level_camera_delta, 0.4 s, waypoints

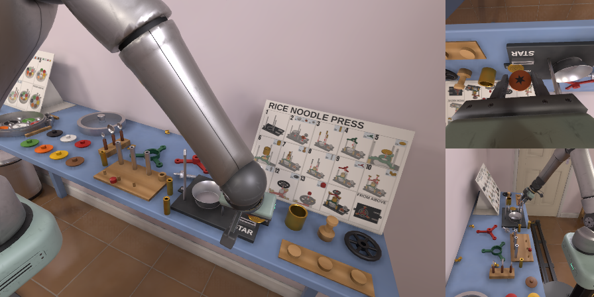R 106 410 395, 24 82 52, -93 5 36, 49. Base. Camera 490, 5 51 86, 100 -9 0

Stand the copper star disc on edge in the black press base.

R493515502502504505490
